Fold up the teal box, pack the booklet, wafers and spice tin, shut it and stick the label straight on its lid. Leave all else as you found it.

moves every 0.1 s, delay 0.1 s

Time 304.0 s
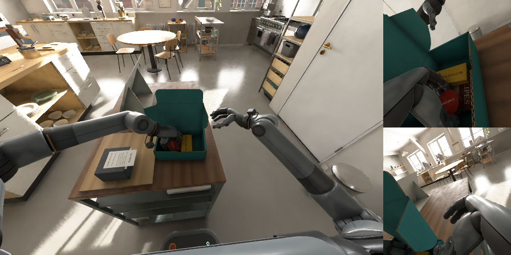C547 R527607361412548499499500600056t516510624i527583625m506584624r484583621e607603256 L477632343501600500414501449048t517485623i527420625m506419625r485425621e388563278

R501481501504501494500t500505500i500495500m500495500r500495500
R501468502507501491500i500495500
R502460503509501489500t500504500i500495500m500495500r500495500 L500501500
R501456503510502487500t500504500i500495500m500496500r500495500
R499458503510502486500t500504500m500496500 L500502500
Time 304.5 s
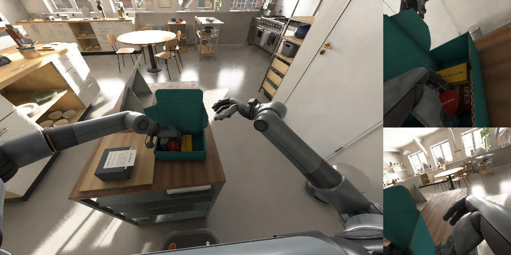C547 R528591362421561508500487599044t517516624i526576625m506577624r485576621e610597261 L477632343502600500414502449048t516485623i527420625m506419625r485425621e388563278

R496462502510503486500t500501500i500499500m500500501 Lt503487499
R493467502511503487500t501508499i500496499m500498500 L500502500
R491470502511503487500t500501500i500499500m500499500
R490472502510503487500t501508499i500496499m500497499 L500503500
R486477502509504488500t500498500i500502500m500499500
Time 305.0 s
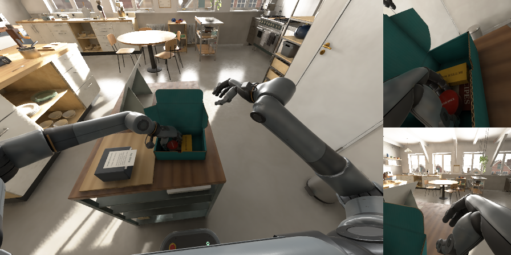C547 R525574364440576525500469595035t517522623i526572624m506574624r485574621e610590271 L477632343502600501414502449049t518485624i527420625m506420625r485425621e388564278

R481483501508504489500
R474492500506503491500i500503501
R468499500505503492500
R465502500504503493500
R465503500503503494500 Lt501487499
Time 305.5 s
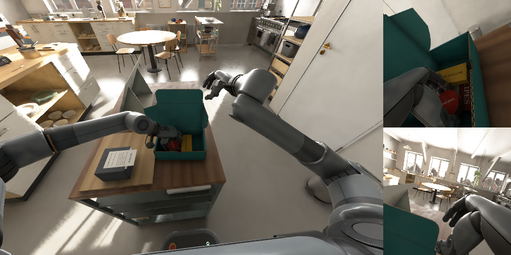C547 R512570364455581538500458591038t517520623i526574625m506574624r485574621e601588285 L477632343502600501414502449048t518485624i527420625m506420624r485425621e389564278

R466503500503503494500
R467503499504502494500
R473502500503502495500e480496518
R481502500502502496500
R491501500
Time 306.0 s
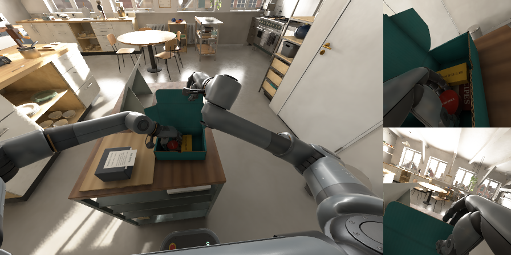C547 R497571364465583544500453588038t517520623i526574625m506574624r485574621e590587296 L477632343502600501414502449048t517485624i527420625m506420624r485425621e389564278

hold
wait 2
Lt500487498
hold
R500500500
R500499499
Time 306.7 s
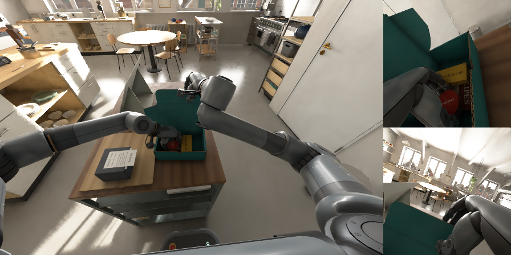C547 R496571364466583544500453588038t517520623i526574625m506574624r485574621e589587296 L477632343502600501414502449048t517485624i527420625m506420624r485425621e389564278

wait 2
L499503500500500500500
hold
Rt500504500i500495500m500495500r500495500 Lt501481497i499511498m500505499
R500501499 Lt502477496i499514498m500507499
Rt500504500i499495500m500495500r500495500 L500504500t502476495i499515498m500508499r500501500
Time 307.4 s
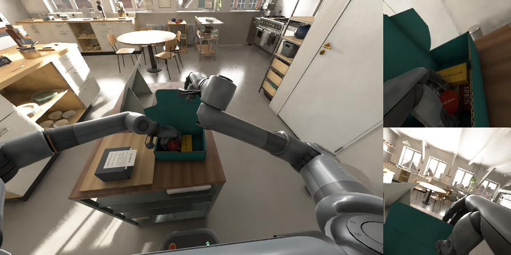C547 R496571364466583544500453588034t517522623i526572625m506571624r485572621e589588296 L477632343502600501414502448048t517485624i527420625m506420624r485425621e388564278

R500501498501500500500t500503500i499495500m500495500r500495500 Lt502476495
R500501498t500503500i499495500m500495500r500495500 L499505500
R500501498t500503500i499494500m500495500r500495500
R501501498501500500500t500503500i499494500m500495500r500495500 L500506500t502478496i499514498
R500502497t500503500i499494500m500495500r500495500
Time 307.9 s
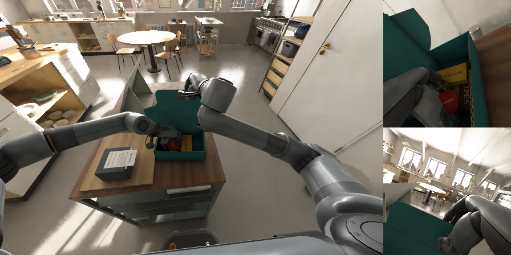C547 R496571362466582545500452588021t517526623i525564625m506564625r486564621e590588295 L477632343502600501414502448047t517484623i527420625m506420625r485426621e388564278

R500502497502500500500t500503500i499494499m500495500r500495500
R500502496502500500500t500504500i499494499m500495500r500495500 L499506500
R500502496503499500500i499494500m500495500r500495500
R500502496503499500500t500504500m500495500r500495500 Lt502479496i499513498m500507499
R500504495506500500500t500504500i500495500m500495500r500495500
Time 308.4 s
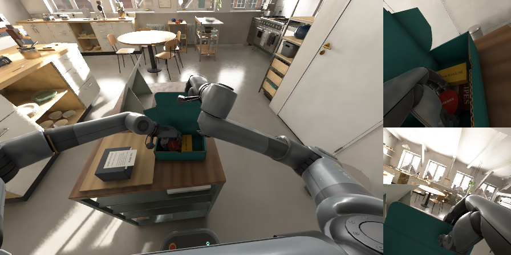C547 R496572360465580549499448585008t517531623i524556625m506556625r487556621e591590293 L477632343502600501414502448048t517484623i527420625m506420625r485426621e388564278

R500506493511501500500t500504501i500499500m500496500r500496500
R500508491514500500500t499500500i500498499m500499500r500496500
R500510491516500500500t500507498i499493498m500499499r500495500
R500511492517500500500t501516494i499487495m500497497e510511482
R500512493518500500500t502522491i499484493m500495497
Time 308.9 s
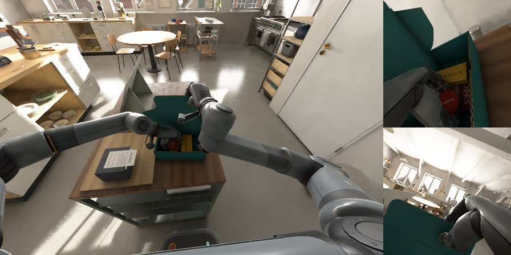C547 R496574355465564568500427569001t517535623i524554625m506551624r487549621e595595286 L477632343502600501414502448048t517484623i527421625m506420625r485426621e388564278

R500514494518500500500
R500515496518500500500t502520492i499485494m500495498r500495498
R500516497516500499500r500494497
R499515499513500499500t501517493m500494497
R499513501508500500500
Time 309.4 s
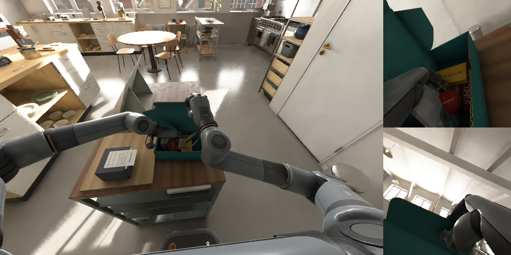C547 R496577352466543584500411545000t518538622i524553625m506551624r487549622e597601278 L477632343502600501414502448048t516484623i527420625m506420625r485426621e388564278

R500510503503500500500
hold
R499508506499500500500
hold
hold
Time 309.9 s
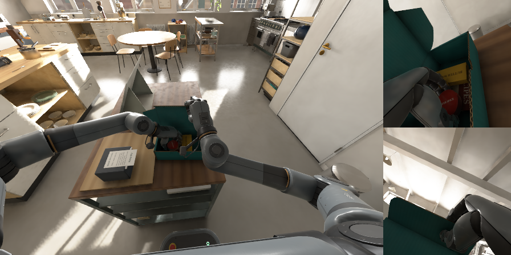C547 R496578351465537586500408540000t518538622i524553625m506552624r487550622e598601277 L477632343502600501414502448048t516484623i527420625m506420625r485426621e388564279

R500510506503500500500t501516494m500493496r501492496
R500513506507500500500e501499499
R500517506511501500500e501500500
R500520506514501500500
R500524507516500500500
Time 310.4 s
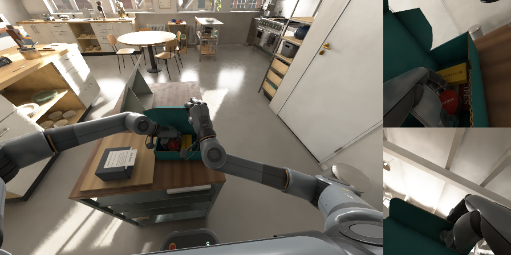C547 R496581351466525591500403526000t517538622i524551625m506551624r487550622e598601277 L477632343502600501414502448048t516484623i527420625m506419625r485426621e388564279

R500524507516500500500
R500522506513500500500i499488494m500493497
R500518506509499501500
R500514505t503520493i499490495m500493497r501490495
R500511505499499500500
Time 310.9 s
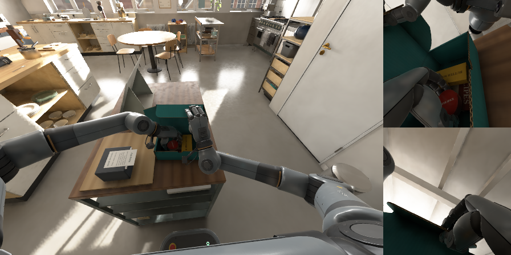C547 R496587353466500594500400500000t516536623i524550624m506552624r487553623e596601279 L477632343502600501414502448048t516484623i527420625m506419625r485426621e388564279

hold
hold
R500506504495500500500t501510497i500494498m500495498r500494497
R500503503493500501500t500499500i500499500m500499500r500499500
R500500503491499501500i500501500m500501500r500501500
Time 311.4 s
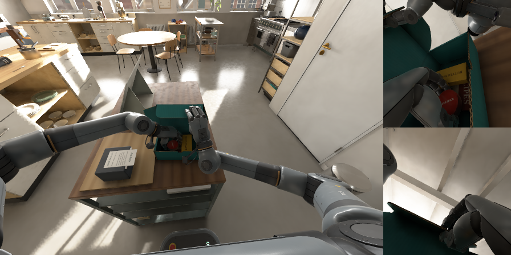C547 R496587352466502594499400502001t516535623i524552625m506553624r487554623e596601278 L477632343502600501414502448048t516484623i527420625m506420625r485426621e388564278

R500495503490499500500t500498500i500501500m500502500r500501500
R500492502489500500500i500502499m500502499r500501499
R500491501489500501500t500497499i500502499m500502499r500502499
R500491500489500501500t500492500i501514501m500510500r499510499
R500490501489500500500t500487500i502518499m500518500r498517499
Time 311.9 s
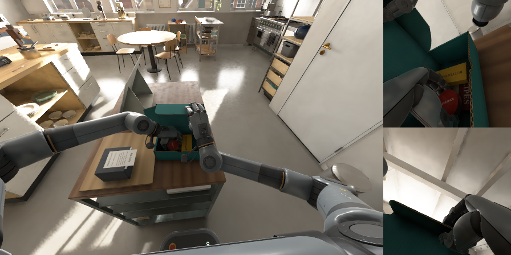C547 R496583352466517592500402518008t516533623i524556625m506557624r487557622e598602275 L477632343502600501414502448048t516484623i527420625m506420625r485426621e388564278

R500490501488500500500t501488501i502519498m500517499r499515499
R500490500488500500500t501494500i501509499m500510500
R500489498488500500500i500502501m500502501
R500487495489500500500i500498501m500499501e498498504
R499484489491500500500e498498505
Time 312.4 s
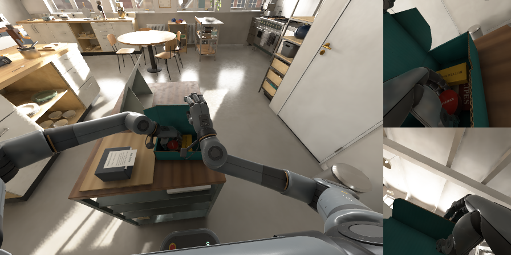C547 R496578351465537586499408539037t517521623i526575624m506575624r485574621e597602275 L477632343502600501414502448048t516484623i527420625m506420625r485426621e388564278

R500481485492501500500m500499500e497499505 Lt503479496
R500482486493501500500
R500487490495500500500
R500494495
hold
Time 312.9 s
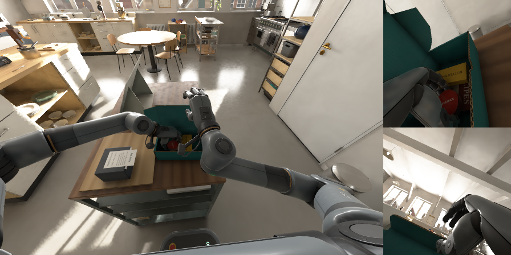C547 R496570344465547581499413550036t517521623i526573624m506573625r485574621e596602277 L477632343502600501414502448048t517484623i527420625m506420625r485426621e389564278

hold
hold
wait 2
R499500502
hold
hold
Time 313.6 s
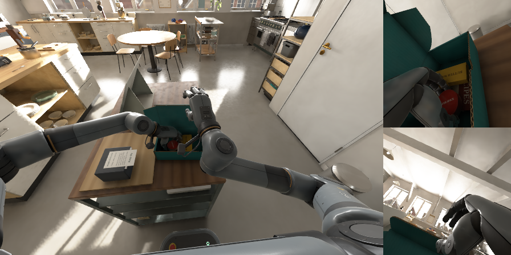C547 R496570344465547581500413550036t517521623i526573624m506573625r485574621e596602278 L477632343502600501414502448048t517485623i527420625m506419625r485426621e388564278

hold
L499505500t501489499i500507500m500504500
L499504500t499500500i500501500m500501500
R500501501 L499502500t500501500i500499500m500499500r500499500
L499500500t500501500i500498500m500498500r500498500
L500494500t500501500i500498500m500497500r500497500
L500487500t500502500i500497500m500497500r500496500
L500478500t500506500i500495500m500495500r499490500
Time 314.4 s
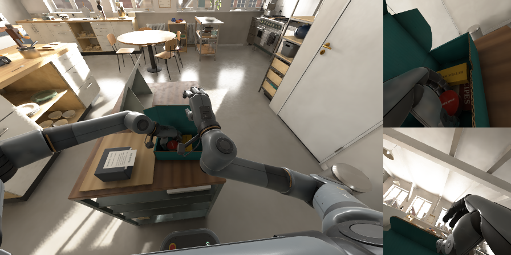C547 R496570344465547581499413550036t517521623i526573624m506573625r485574621e596602277 L477630343502600501414502449054t516487623i527417625m506416625r485423621e388562277

L500475499i500497500m500498500
L501478499t500503500i500499500
L500483500
L500491501
hold
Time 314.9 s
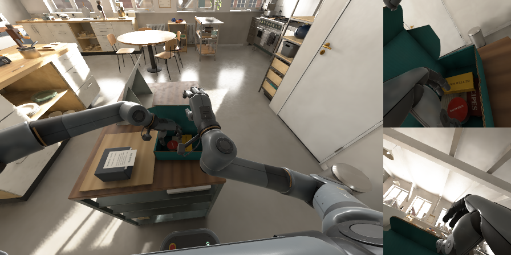C547 R496570344465547581499413550036t517521623i526573624m506573625r485574621e596602277 L477620343502600501414502449061t516492623i527414625m506414625r484414621e387558277

L500500500
hold
R501500500t500496500i500503500m500504500r500503500 L500499499t500502500i500498500m500498500r500498500
R503501500499498499500t500491500i501509500m500509500r499509500 L499493499t500508500i501492500m500492500r499492500
R506501500498494497500t500486500i501514500m500514500r499514500 L496486498500501501500t501513500i501487500m500487500r499487500
R511502501497490495500t500483500i502516500m500516500r499516500 L491478497500502501500t501516499i501488500m500484500r499487500
R515503501496487494500t500482500i501515500m500517500r498517500 L484473496500503500500t501517497i502484497m500483498r499486498
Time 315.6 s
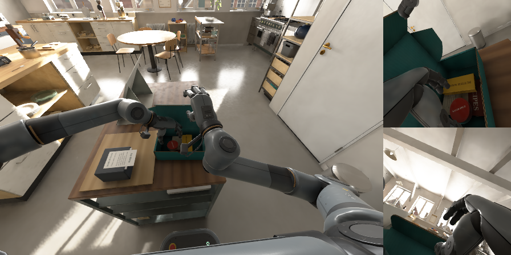C547 R498571344462550578494415552058t517510623i527585625m506585625r484585621e603597274 L475616342501600501414501449081t517502624i528404625m506404625r483404621e386555275

R516504501496486494500t500486501i501516500m500516500r499513500e537464483 L470479496500503499500t500515494i502483493m500483494r498484495
R515503501496485494500t500489500r499510500 L457488497501502497500t500518492i502483491m500487493r499486494
R513503502495485493500 L448494498501502497500t500517489i502485489m500484489r498481489
R513503502495485493500 L445496499501502497500t500517488i501488490m500486490r498482487
R514503503495486494500 L446497501501502496500i501489491m500488492
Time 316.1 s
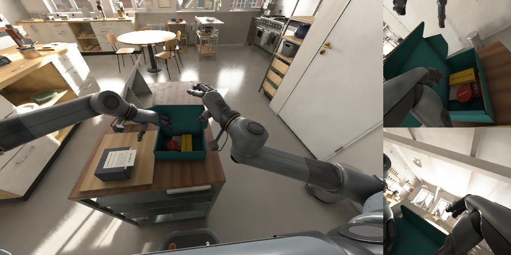C547 R505573344450561561469421553095t517491623i529602625m506603625r482603621e619577266 L455607341504600502412505453096t517525616i531380614m506379615r481379612e377552260

R515503504495486494500 L448498503502502496500m500493494
R514503504496485493500 L449498509502502497500r500498498
R513503505496485493500 L451499515501502498500
R510503507496485495500 L454500520501503498500i500499499
R506504510496484496500 L460500524501504497500
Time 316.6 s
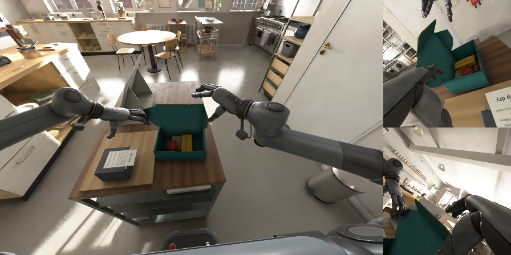C547 R512575345444572542446431547096t517491623i529602625m506603625r482603621e624558263 L428606345511599505410512457096t517537607i532371607m506369607r480370604e375554254

R502505513497484498500 L476501532501503497500
R499506515498484499500 L494501539501503498500
R498507516498484499500 L512501536501505499500
R497507516498483499500 L523501527501506499500
R496507515498483500500 L524500516501505500500
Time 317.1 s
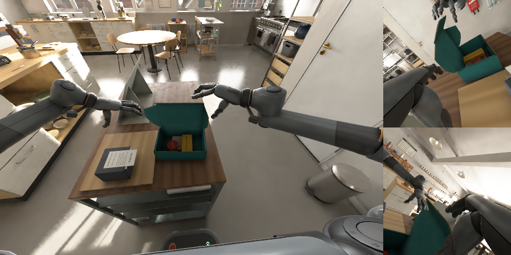C547 R512578352438575520431435532096t517491623i529602625m506603625r482603621e619555274 L423606362517598505408517465096t517537606i532370606m506369607r480370604e383561270

R495506514498484500500 L520500507500504501500
R495504511498488499500 L511499502500502500500
R496503507499492499500
R498502503500496500500
R499500501500499500500
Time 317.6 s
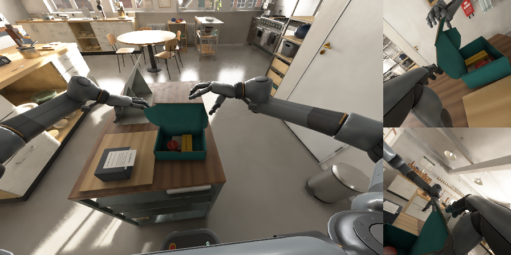C547 R510581357435576504425436517096t517491623i529602625m506603625r482603621e612558285 L430606365517598505406517469096t517537606i532370606m506369607r480370604e385562273

hold
hold
hold
hold
R500499499
R501499498
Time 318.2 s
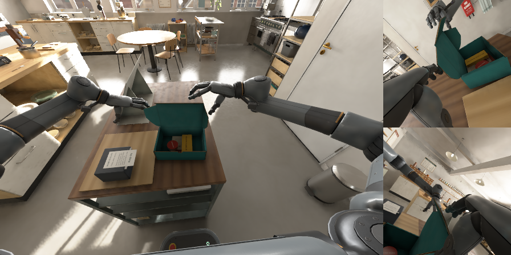C547 R510580358435576503425436517096t517491623i529602625m506603625r482603621e612558285 L429606365517598505406518469096t517537606i532370606m506369607r480370604e385562273

hold
hold
hold
R496502498499500500500 L501500498
R493504496 L502500497500501500500
R489506494 L502500495500502500500
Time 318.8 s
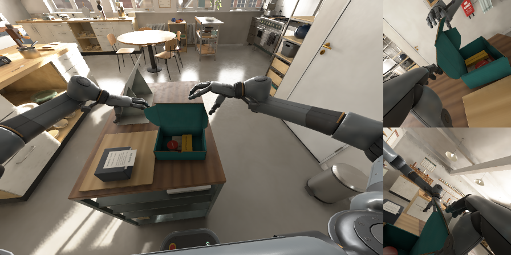C547 R509581357435576503425436518096t517491623i529602625m506603625r482603621e612558285 L430606365517598505406518469096t517537606i532370606m506369607r480370604e385562273

R487509493 L503500494501503500500
R490510493504500500500 L504500493501503500500
R494511495510500500500 L504500492500503500500
R497511495514500500500 L505500491500504500500
R498511496515500500500 L506500489500505500500
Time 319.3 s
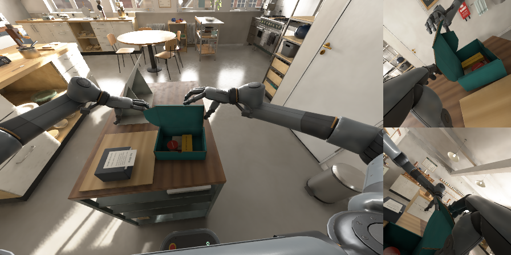C547 R504586354435576510425435512096t517490623i529603625m506603625r482603621e613563284 L431606362517598505405518475096t517537606i532370606m506369607r480370604e384562271

R499509497512500500500 L507500485500507500500
R499506498508500500500 L508500482500508500500
R499503499 L510500481500507500500
R500501499 L511500481500505500500
L512500482
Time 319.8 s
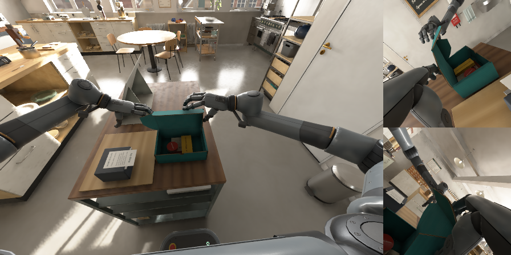C547 R504589353435573522425434502096t517490623i529602625m506603625r482603621e613566282 L436606353517598503403518486096t517537606i532370606m506369607r480370604e381561267

L512500485
L510500489
L507500493500499500500
L503500497
hold
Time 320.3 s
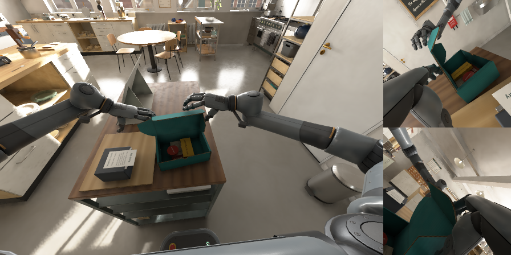C547 R504589353435573521425434502096t517490623i529602625m506603625r482603621e613566282 L441606347517598503403518486096t517537606i532370606m506369607r480370604e379560264

hold
hold
R500496502 L497500504
R500491503500499500500 L494500507
R501487503499498500500 L489499507500498501500
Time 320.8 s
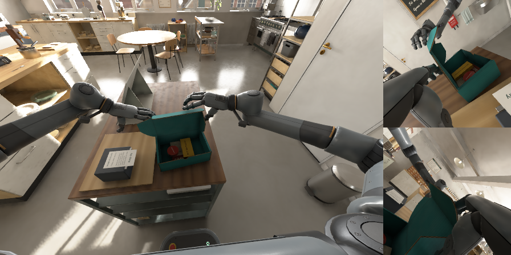C547 R504587354435573521425434501096t517490623i529602625m506603625r482603621e613565283 L439606349517598503403518486096t517537606i532370606m506369607r480370604e380561265

R501486501496496500500 L484498504499494502500
R500488497493493500500 L482497496499490504500
R500493493492492500500 L483497487499487505500
R499500493494493500500 L484496483499485505500
R498507494496496500500 L486496483498486504500
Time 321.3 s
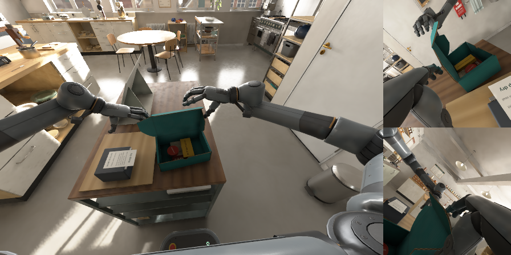C547 R504583352434575506425434500096t517490623i529602625m506603625r482603621e611562286 L431605345510599504406511467096t517537606i532370606m506369607r480370604e376555256

R498511497 L489496487498489503500
R499513498 L492498492499492503500
R499512500 L496499496
R499511500
R500509500
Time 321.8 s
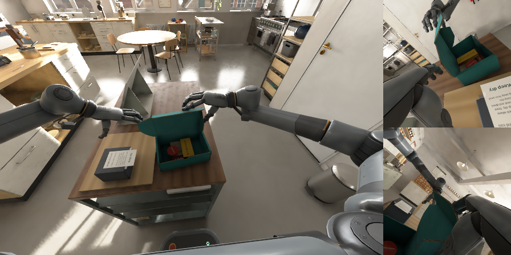C547 R503589351434575504425434500096t517490623i529604624m506603625r482603621e610565287 L427604341505600504411506456096t517537606i532370606m506369607r480370604e374550250

R500507500
hold
R499503500i500497501
hold
Ri500496501
R500501500
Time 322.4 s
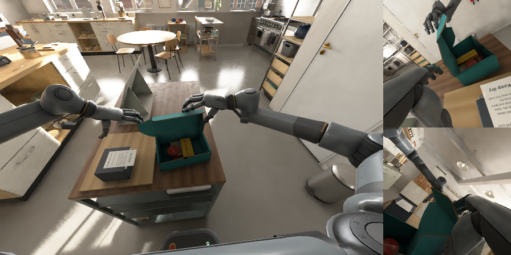C547 R503590351433574504425433500096t517490623i529605624m506603625r482603621e610566287 L427604341506600503410507456096t517537606i532370606m506369607r480370604e374550250

R500497499
R500493499i500496501
R500487497500499499500t500501500
R501484495500497499500i500501500
R501486491499495499500i500504499
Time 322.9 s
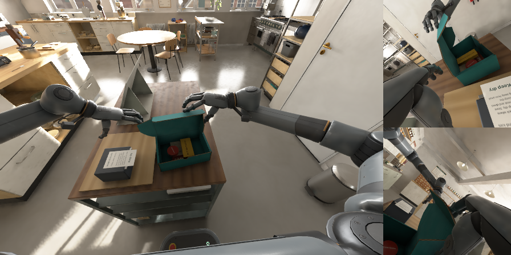C547 R503587350434575503425434499094t517490623i528597626m506603625r482603621e611563286 L427604341506600503410506456096t517537606i532370606m506369607r480370604e374550250

R501492489498494500500i501506498
R501498490498494500500
R501503493498495500500
R501508496i500504499
R500512498
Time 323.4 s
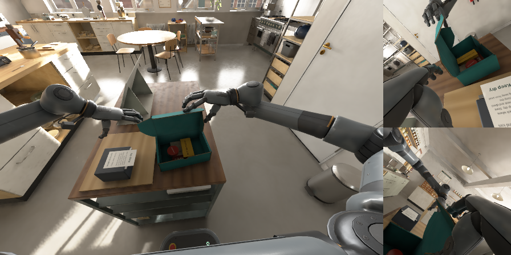C547 R504585345434575495425434494095t517490623i528600625m506603625r482603621e611562287 L427604341506600503410507456096t517537606i532370606m506369607r480370604e374550250

R500513500i500504499
R500511500
R500511500
R500510500500500499500
R500508501i500498501
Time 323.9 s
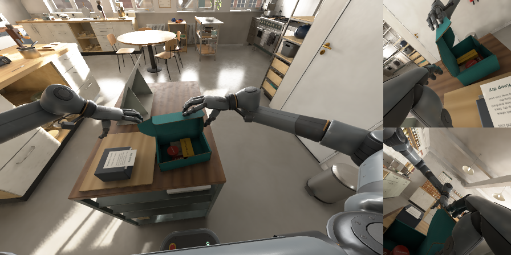C547 R504590345434575495425434494096t517491623i529606624m506604625r482603621e610565287 L427604341506600503410507456096t517537606i532370606m506369607r480370604e374550250

R500507501
Ri500497501
Ri500496501
Rm500496501
Ri500496501
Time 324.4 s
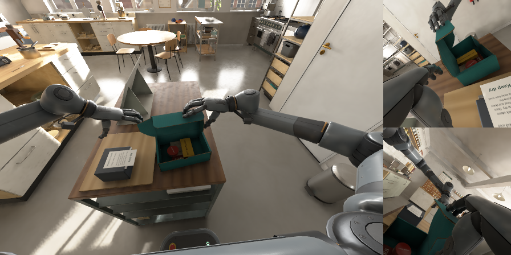C547 R504592345434575495425434494096t517491623i529605624m506606624r482603621e610565287 L427604341506600503410507456096t517537606i532370606m506369607r480370604e374550250

Rm500495501
Rm500495501
R499503501i500496501m500494501 L500500500500499500500
R499504502 L500500498
R499506503 L501500497501499501500
